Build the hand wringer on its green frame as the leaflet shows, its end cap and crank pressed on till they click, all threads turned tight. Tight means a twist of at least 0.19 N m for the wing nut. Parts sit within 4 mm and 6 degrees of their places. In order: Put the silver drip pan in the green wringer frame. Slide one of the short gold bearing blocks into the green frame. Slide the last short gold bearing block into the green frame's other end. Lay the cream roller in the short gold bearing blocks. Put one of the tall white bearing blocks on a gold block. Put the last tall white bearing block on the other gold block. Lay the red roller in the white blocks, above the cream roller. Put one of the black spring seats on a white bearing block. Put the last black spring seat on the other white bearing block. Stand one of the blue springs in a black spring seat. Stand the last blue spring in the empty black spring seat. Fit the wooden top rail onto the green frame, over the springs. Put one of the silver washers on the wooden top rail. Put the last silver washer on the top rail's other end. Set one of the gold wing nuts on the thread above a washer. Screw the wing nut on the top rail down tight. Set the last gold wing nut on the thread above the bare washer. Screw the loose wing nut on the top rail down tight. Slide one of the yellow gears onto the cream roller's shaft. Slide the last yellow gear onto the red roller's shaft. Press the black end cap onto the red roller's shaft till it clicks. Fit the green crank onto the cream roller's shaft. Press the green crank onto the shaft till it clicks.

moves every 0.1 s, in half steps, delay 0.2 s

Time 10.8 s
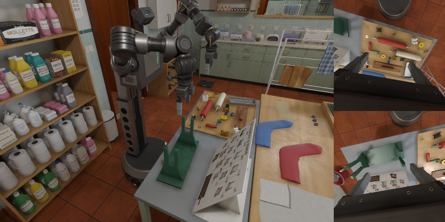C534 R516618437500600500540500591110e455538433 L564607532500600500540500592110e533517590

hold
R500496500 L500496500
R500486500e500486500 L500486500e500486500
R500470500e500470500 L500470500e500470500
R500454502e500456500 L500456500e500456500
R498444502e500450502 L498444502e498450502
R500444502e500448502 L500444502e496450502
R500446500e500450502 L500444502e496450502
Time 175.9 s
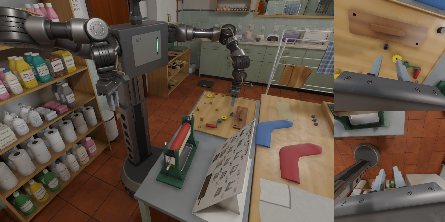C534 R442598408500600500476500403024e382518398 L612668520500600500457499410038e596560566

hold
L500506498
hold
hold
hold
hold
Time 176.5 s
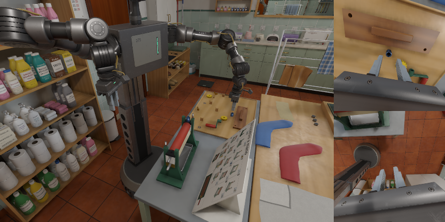C534 R441598408500600500476500403024e382518398 L613675520500600499457499410038e595565565

hold
L500498498
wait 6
L500524504
L499548506502500500500
L497560506
L500554502
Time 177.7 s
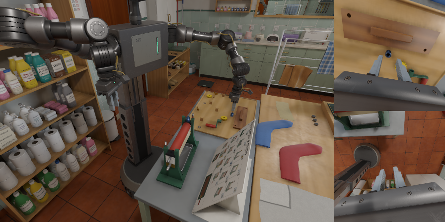C534 R441598408500600500476500403024e382518398 L613678521500600500457500410038e595568564

L500542502
L500530502
L500516500
L498506500
hold
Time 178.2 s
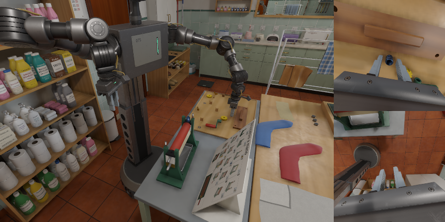C534 R441598408500600500476500403024e382518398 L613688521500600500457500410038e593575561

L500498500500500500496
hold
hold
L500500500500500500496
hold
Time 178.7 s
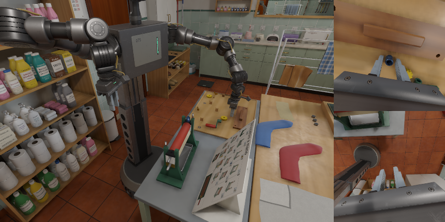C534 R441598408500600500476500403024e382518398 L613688521500600500457500410034e593575561

L500500500500500500496
hold
L500500500500500500496
hold
L500500500500500500496
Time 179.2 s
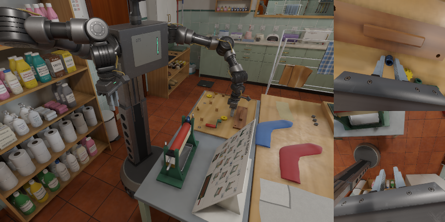C534 R441598408500600500476500403024e382518398 L613688521500600500457500410022e593575560

hold
L500500500500500500496
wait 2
L500468500
L497436494
L480408464498492500500
L457406431500486502500e503442472
L444404403500480500500e496442445
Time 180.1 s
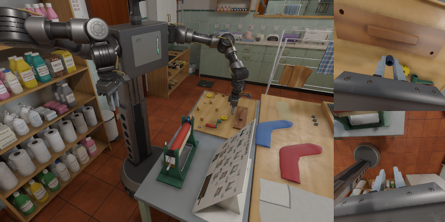C534 R442598408500600500476500403024e382518398 L612678519500600500458500409021e594568563

L438408388502478500500
L433410382502476500500
L433412382502476502500
L434412384500476502500
L433412382500476500500
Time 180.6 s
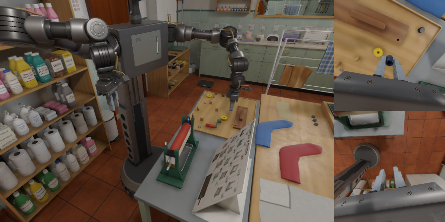C534 R441598408500600500475500403024e382518397 L597656493500600500476500403021e592557546

L432416384500476500500e453458400
L433416382500476500500e441442397
L433416380500476500500e429438395
L431414380500476500500e415440392
L432420384500476500500e407450397
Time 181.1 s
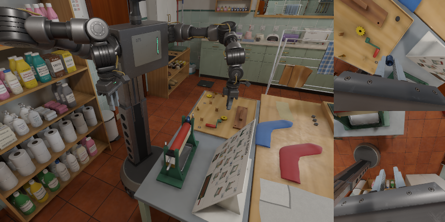C534 R441598408500600500476500403024e382518398 L581636465500600500496500400021e580545522

L437426394500478500500e402460405
L451440414498482500500e412468424
L465456436498488500500e426474443
L482476464500492500500e455484471
Le481496488
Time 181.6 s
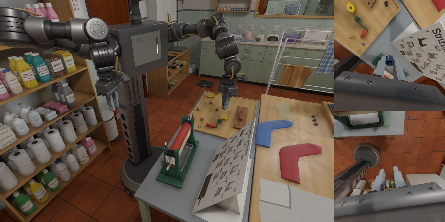C534 R441598408500600500476500403024e382518398 L568620442500600500512500401021e558535502

hold
hold
hold
hold
B500500499
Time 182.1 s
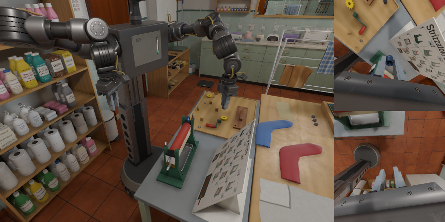C534 R441598408500600500476500403024e382518398 L567618440500600500514500401021e556535500

B500500492
B500500479
L498500500 B500500464
R494500499 L494498497 B500500450
B500500438
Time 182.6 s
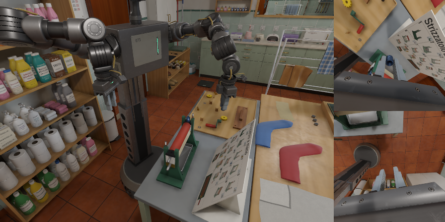C534 R435598409500600500471500404024e375518401 L562619434499600500509500400021e554535494

L492498497 B500500430
R496500502 B500500424
B500500424
B500500424
B500500430
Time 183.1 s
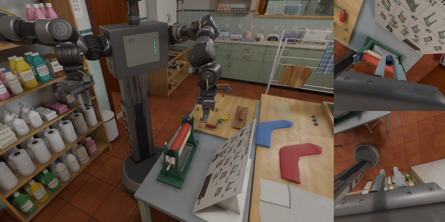C534 R402598415500600500448500415024e343518422 L531618408500600500484500401021e538535468

B500500439
B500500449
B500500463
R506498501 L506500501 B500500477
R506498499
